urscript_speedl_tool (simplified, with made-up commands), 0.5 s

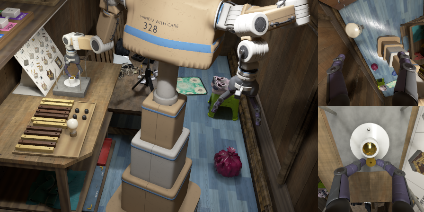R -431 1046 1748, 0 100 1, -99 0 15, 23, tips 0 -20 145, 0 20 146. L 302 646 893, 0 100 0, -92 0 40, 126, tips 0 75 146, 0 -74 147. Base. Camera 1113, 4 57 82, 100 -7 0

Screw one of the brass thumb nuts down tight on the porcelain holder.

right: speedl(in_tool([0.000, 0.000, 0.000, 0.00, 0.00, -1.15]), a=5)
right: rq_move(249)
right: set_thumb([0.000, 0.032, -0.012])
right: set_index([0.000, -0.049, -0.020])
left: speedl(in_tool([-0.001, 0.000, 0.000, 0.00, 0.00, 0.00]), a=5)
left: rq_move(0)
left: set_thumb([0.000, 0.000, 0.000])
left: set_index([0.000, 0.000, 0.000])
set_base([0.000, 0.000, 0.000])
